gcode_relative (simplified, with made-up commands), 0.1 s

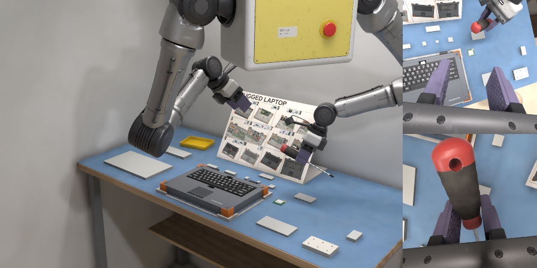R 240 -213 154, 13 38 -92, 81 -58 -13, 30. L 300 -6 353, -1 -67 -74, -98 -14 13, 52. Base. Camera -1154 623 829, 89 -30 -34, -32 -95 -1

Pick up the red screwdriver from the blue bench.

T1 G91 G1 X9.6 Y18.7 Z16.8 A3.1 B-2.2 C5.3 S0.0
T2 G91 G1 X-0.3 Y-2.3 Z-3.1
